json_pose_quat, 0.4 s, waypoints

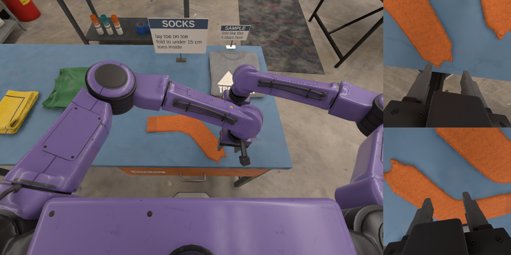R 490 -157 930, 1 7 -100, 9 99 7, 55. L 335 -137 933, 1 5 -100, -9 -99 -5, 54. Base. Head 0 63. Camera 113 0 1536, 45 0 -89, 0 -100 0
{"right": {"position": [0.490, -0.157, 0.930], "rotation": [0.003, 0.045, 0.998, 0.034], "gripper": 0.055}, "left": {"position": [0.335, -0.137, 0.933], "rotation": [0.027, -0.999, 0.044, -0.002], "gripper": 0.054}, "base": [0.000, 0.000, 0.000], "head": [0.000, 1.100]}

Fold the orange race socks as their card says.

{"right": {"position": [0.485, -0.194, 0.933], "rotation": [0.001, 0.189, 0.982, 0.011], "gripper": 0.047}, "left": {"position": [0.383, -0.043, 0.938], "rotation": [0.007, -0.999, 0.035, -0.001], "gripper": 0.050}}
